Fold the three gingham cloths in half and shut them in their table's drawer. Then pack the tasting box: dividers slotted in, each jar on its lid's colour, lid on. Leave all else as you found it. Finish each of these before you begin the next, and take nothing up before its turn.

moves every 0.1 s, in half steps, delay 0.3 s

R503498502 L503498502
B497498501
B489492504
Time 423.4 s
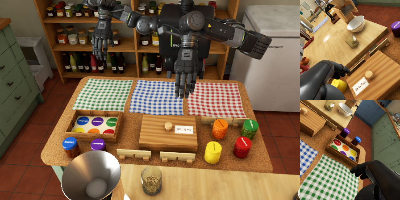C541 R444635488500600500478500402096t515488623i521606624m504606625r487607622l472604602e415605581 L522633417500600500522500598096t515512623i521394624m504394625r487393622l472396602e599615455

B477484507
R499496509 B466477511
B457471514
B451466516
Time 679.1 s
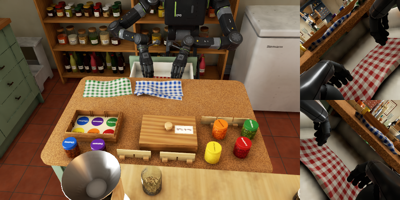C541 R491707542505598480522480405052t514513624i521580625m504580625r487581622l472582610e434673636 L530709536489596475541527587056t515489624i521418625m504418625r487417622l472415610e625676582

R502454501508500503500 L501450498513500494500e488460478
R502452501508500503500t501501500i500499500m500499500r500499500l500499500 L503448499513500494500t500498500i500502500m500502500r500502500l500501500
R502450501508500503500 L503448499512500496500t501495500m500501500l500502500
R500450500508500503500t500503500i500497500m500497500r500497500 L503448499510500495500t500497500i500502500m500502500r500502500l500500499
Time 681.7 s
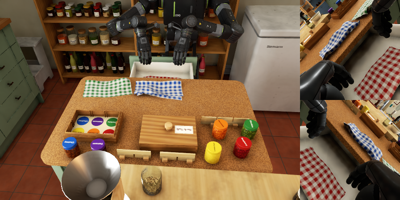C541 R488681541501600495522495403040t514519624i521574625m504574625r487575622l472577609e434662622 L533681536498600495543505590039t515480624i521426625m504426625r487425622l472423609e619658574

R527496505 L526496504 B502489500
R527496505e510498487 L528498504 B502488500
R529498506e510498487 L527498505 B503488500
R530498505 L530498505 B503487500
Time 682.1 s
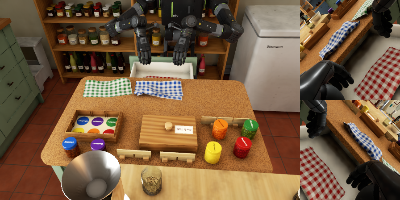C541 R488681541501600495522495403040t514519624i521574625m504574625r487575622l472577609e431663620 L533681536498600496543505590039t515480624i521426625m504426625r487425622l472423609e619658574

R533500504 L533498504 B503486500
R534498502 L535498505 B503485500
R535496505 L533496507 B503485500
R536498506 L536498506 B503484500
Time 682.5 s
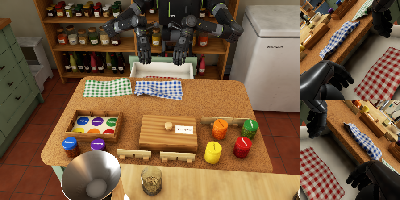C541 R488681541501600495522495403040t515519624i521574625m504574625r487575622l472577609e428663617 L533681536498600495543505590039t515480624i521426625m504426625r487425622l472423609e619658575

R538498507 L537498504 B504483500
R536498506 L537498504 B504483500
R537498504 L537498504 B504483500
R537498504 L537498504 B503483500
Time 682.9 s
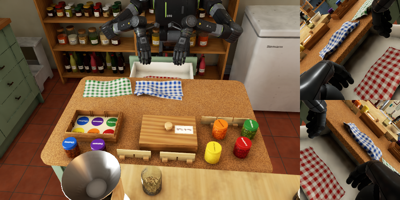C541 R488681541501600495522495403040t515519624i521574625m504574625r487575622l472577609e425664613 L533681536498600495543505590039t515480624i521426625m504426625r487425622l472423609e618659576

R542496505 L541498507 B504482500
R539498505 L539498505 B504482500
R539498505 L540498504 B504482500
R539498505 L540498504 B503482500
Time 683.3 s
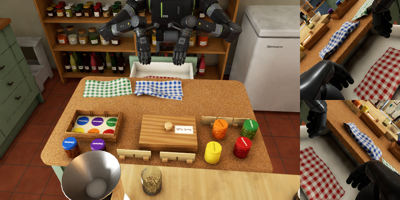C541 R488681541501600495522495403040t515519624i521574625m504574625r487575622l472577609e422665608 L533681536498600496543505590039t515480624i521426625m504426625r487425622l472423609e618659578

R541496507 L539498505 B503482500
R541496507 L539498505 B504482500
R539498505 L539498505e538492519 B504483500
R536500503 L537498504 B504483500
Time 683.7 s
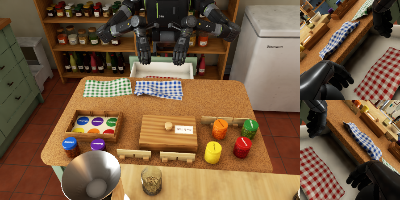C541 R488681541501600495522495403040t515519624i521574625m504574625r487575622l472577609e419666604 L533681536498600496543505590039t515480624i521426625m504426625r487425622l472423609e617659580

R539500505 L539498505 B503483500
R536496506 L536496506 B503483500
R536496506 L533496507 B503484500
R535496505 L535498505 B504484500
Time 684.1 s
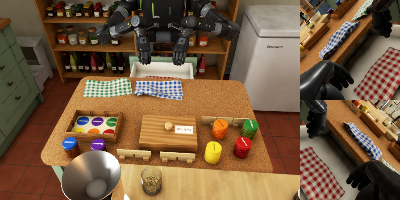C541 R488681541501600495522495403040t515519624i521574625m504574625r487575622l472577609e417667599 L533681536498600496543505590039t515480624i521426625m504426625r487425622l472423609e616658583

R533500504e521496485 L533498504500502500500 B503485500
R530498505 L533500504 B503485500
R527498505 L529498506 B503486500
R529498506 L527498505 B503487500
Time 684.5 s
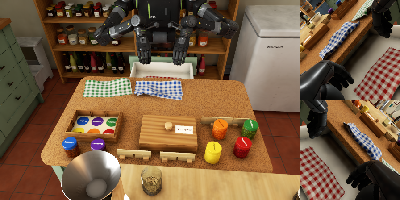C541 R488681541501600495522495403040t515519624i521574625m504574625r487575622l472577609e416667595 L532681536498600495543505590039t515480624i521426625m504426625r487425622l472423609e615657586

R528498504 L527498503 B503488500
R526498504 L526498504 B502489500
R521498504 L524496503 B502489500
R518498504 L520496506 B502490500
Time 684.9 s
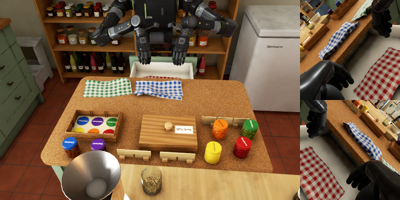C541 R488681541501600495522495403040t515519624i521574625m504574625r487575622l472577609e414667592 L532681536498600495543505590039t515480624i521426625m504426625r487425622l472423609e614656590

R518496504 L518496504 B502491500
R517498503 L515500502 B502492500
R517498503 L515498502 B502493500
R512498503 L512498503 B501494500
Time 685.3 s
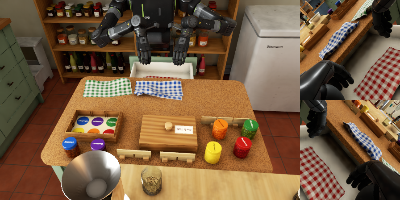C541 R488681541501600495522495403040t515519624i521574625m504574625r487575622l472577609e413667590 L533681536497600495543505590039t515480624i521426625m504426625r487425622l472423609e613655593

R510498504 L510498504 B501495500
R507496504 L507498504 B501496500
R505496503 L505496503 B501497500
hold
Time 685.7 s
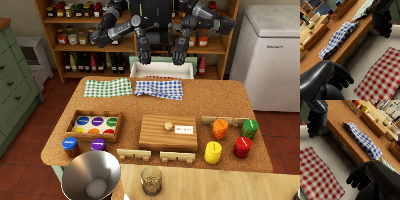C541 R488681541501600495522495403040t515519624i521574625m504574625r487575622l472577609e413667588 L532681536498600496543505590039t515480624i521426625m504426625r487425622l472423609e612655595

R502498501
hold
L499498502
hold
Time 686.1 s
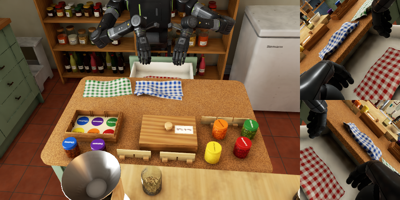C541 R488681541501600495522495403040t515519624i521574625m504574625r487575622l472577609e412667588 L532681536498600496543505590039t515480624i521426625m504426625r487425622l472423609e612655596

hold
hold
R498494496498500499500l500499500 L498490492i500501500m500501500r500501500l500501500
R497488489496500500500t501501500i500501500r500499500 L496480481497498501500t500498500i500502500m500503500r500503500l500503500
R495482478492498497500i500499500 L493468465497494501500t500495500m500502500
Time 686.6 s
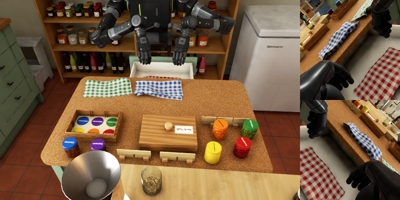C541 R488681541501600495522495403040t515519624i521574625m504574625r487575622l472577609e413667588 L533681536497600496543505590039t515480624i521426625m504426625r487425622l472423609e612655596

R495478471489498498500t500501500m500499500l500499500 L493460455497492501500t500499500m500502500l500503500
R492478467488498497500t500504499 L492458448497492501500t500497500i500502500m500502500r500502500l500502500
R493478465488498497500t500501500i500499500r500499500l500499500 L491462447494494501500t500489498i500507499m500504499r500504500l500504500
R493480465488498497500t500504500 L492468445494494501500t500497500i500504500m500503500r500503500l500503500
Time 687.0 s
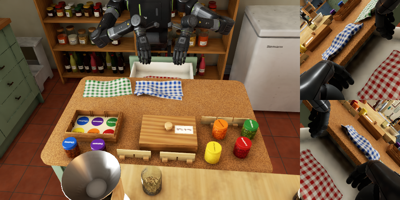C541 R488679538502600492523492403039t515520624i521574625m504574625r487574622l472577609e412666587 L532677531497600494541506591034t515477624i521428625m504428625r487428622l472426609e610654593

R493482465488500497500t500499500m500499500 L492472445494492501500t500494499i500503499m500503499r500504500l500504500
R492488467488500497500t500503500i500499500 L492482445496492500500t500503501i500500501m500501500
R492492467489500495500t500498500 L490488444496492500500t500499500i500501500r500504500l500503500
R492494467488500497500 L491494443494494501500t501490498i500506499m500503500
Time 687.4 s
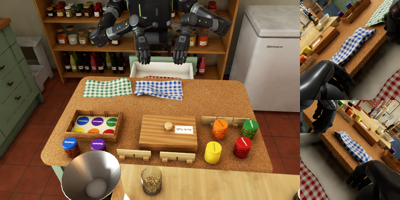C541 R487675530504599484524484404035t515523624i521573625m504573625r487573622l472576609e412664587 L531671521497600492537509592024t515472623i521433625m504431625r488431622l472429609e605653587

R493496465488500497500 L490496440494494501500t500498501i500503500m500504501r500503500l500504500
R493496465488500497500 L491498438494492501500t499499501i500503500r500502500
R493498465488500497500 L490498437494492501500t499502501i500499501m500501500r500503500l500504500
R492496464486500496500 L490498437494492501500t501489497i500506499m500503499r500503500e464492475
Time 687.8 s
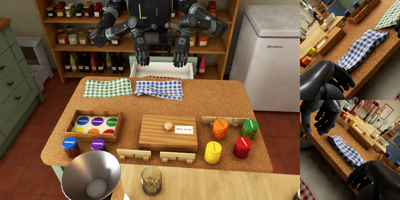C541 R486674523506597477523477406036t515522624i521572625m504572625r487573622l472576609e411665587 L529669509496599490533511594016t516467623i521436624m504434625r488435622l472433609e599652582

R492496464486500496500 L488496436493492503500t500497500i500503500m500506499r500504500l500503500
R492496464488500497500 L490496437494492501500t500499501i500504500m500505500
R493498465488500497500 L491498438494494501500t499501502i500502501m500504501r500504500l501504500
R495498466488500497500e500500500 L492496441i500503501m500503501
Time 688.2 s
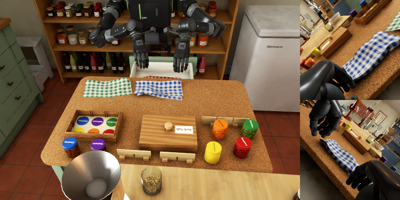C541 R485674516507595470523469408036t515521624i521572625m504572625r487573622l472576609e411665588 L528669497496599487528514595010t516463623i521439625m504437625r488439622l472437609e592652577

R493498465489500495500 L492498445496498500500t500493498i500503499m500502499l500503500
R493498465490500496500 L491506450t500498500i500503500m500502500r500501500
R492500467490500496500 L492518453t501494498i500504499m500502499r500506500l500506500
R494504468491500499500 L494532454t500501501i500501501m500501501r500503500l500502500
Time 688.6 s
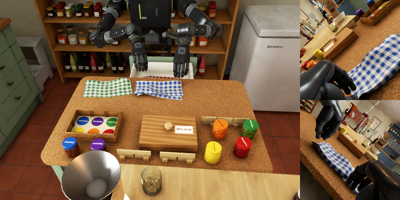C541 R484674509509592463522461410036t515521624i521572625m504572625r487573622l472576609e411666588 L526669485496599485525516596006t515463625i521442626m504443626r488443622l473441609e584650573

R494504468491500499500 L494542456t500497501i500505500m500505500r500505500l500504500
R495504474492500497500 L495542466r500502500
R497502482494500499500 L498534477t500497499i500504499m500502499
R498498492 L497516489t501486495i499509497m500504498
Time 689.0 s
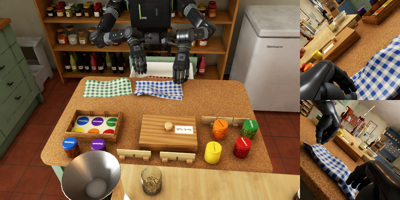C541 R483674501511590457522456413036t515521624i521572625m504572625r487573622l472576609e411666588 L525674475496599484525517595000t515460624i521445626m504445625r487447622l472445609e577650570

Lt502483493i499510496m500504498
L499498502t501493498i499505498m500502500
Lt501497499i500504498
Li500504499
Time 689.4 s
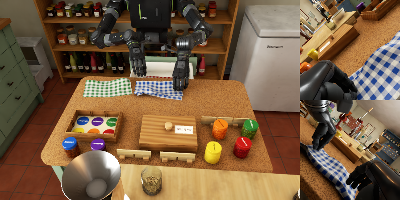C541 R483675498511588455521453414036t515521624i521572625m504572625r487573622l472576609e412667588 L525680471496599483525517595000t515457624i521448626m504449624r487449622l472447609e572652569

Lt501497499i500504499m500501500
R499498502
R498498503 L498496503t501497499i499503499
hold
hold
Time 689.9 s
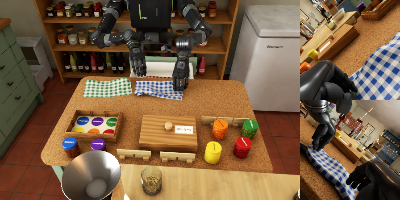C541 R483675498511588454521453414036t515521624i521572625m504572625r487573622l472576609e412667588 L525680470496599483524517595000t515457624i522448626m504450625r487449622l472447609e572652569

R497498501 L498498503i500503499
hold
L498498503
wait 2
Lt500497499
hold
L499498502
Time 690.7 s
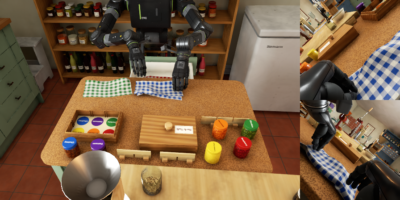C541 R482675498511588454521453414036t515521624i521572625m504572625r487573622l472576609e412667588 L524680471496599483524517595000t514458624i521448626m504450625r487449622l472447609e572652569

L499502502
L499506502
L499508502
L499508502
Lt502489496i499507498m501502499r500504500l500504500
Lt503477490i498514494m501505497
L499504497t505470485i498518492m501507496
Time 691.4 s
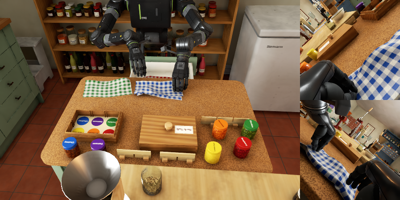C541 R482675498511588454521453414036t515521624i521572625m504572625r487573622l472576609e412667588 L524681470496598483524517595000t514458624i521448626m504450625r487449622l472447609e572652569

L497500493l501501500
L497500493
L495498492
L495498492i499519491
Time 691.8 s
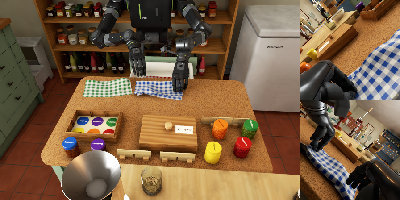C541 R482675498511588454521453414036t515521624i521572625m504572625r487573622l472576609e412667588 L524681470496598483524517595000t514454623i520449626m504451624r487453622l472451609e571652569

L496498491
L496498491
L495496492
L495496492
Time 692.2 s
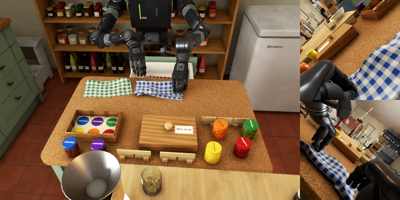C541 R482675498511588454521453414036t515521624i521572625m504572625r487573622l472576609e412667588 L524681469496599483524517595000t514453623i520448626m505451624r487453622l473451609e569652568

L495498492
L498498492
L495498492
L495496492
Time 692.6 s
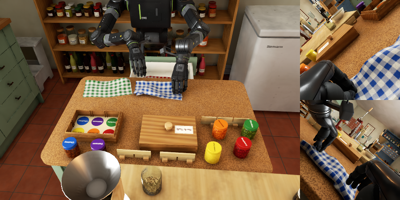C541 R482675498511588454521453414036t515521624i521572625m504572625r487573622l472576609e412667588 L523681467496599483525517595000t514453623i521448626m505451625r487453622l473451609e566650567

L497498493
L498498496
hold
hold
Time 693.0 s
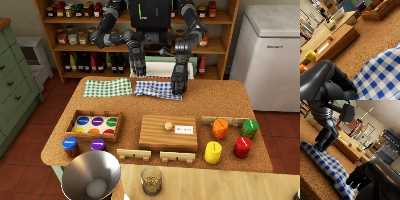C541 R482675498511588454521453414036t515521624i521572625m504572625r487573622l472576609e412667588 L522681465496599483525517595000t514453623i521448626m505451625r487453622l473451609e564649566

R501498503
hold
R498494499
R498490492
R496484481
R494482472
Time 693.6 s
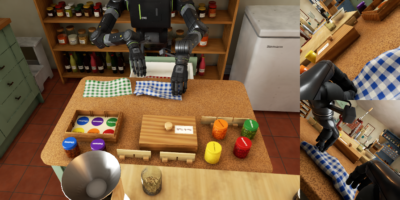C541 R482675498511588454521453414036t515521624i521572625m504572625r487573622l472576609e412667588 L522681464496598483524517595000t514453623i521448626m505451625r487453622l473451609e563649566

R492482467
R493488465
R492490464
R492496464
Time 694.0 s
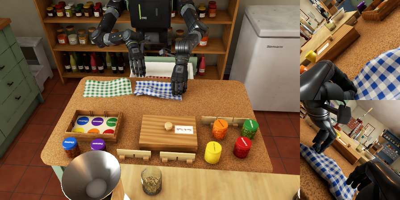C541 R482673494511588455521453414036t515521624i521572625m504572625r487573622l472576609e413665587 L522681464496598483524517595000t514453623i521448626m505451625r487453622l473451609e563649566

R490496463
R490498463e516480489
R492502464e519480488
R492508464e521486489
